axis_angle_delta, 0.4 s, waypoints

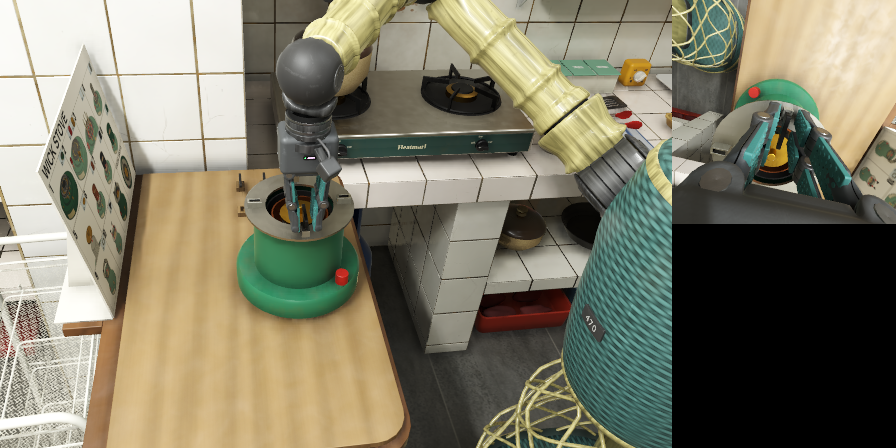R 645 -155 209, 0 1 -100, 100 -1 0, 20. Camera 756 587 800, -16 -76 -63, -98 16 6

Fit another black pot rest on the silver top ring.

position: 0.0 0.0 1.1; rotation: -0.84 -0.53 -0.09 0.1; gripper: 2.0
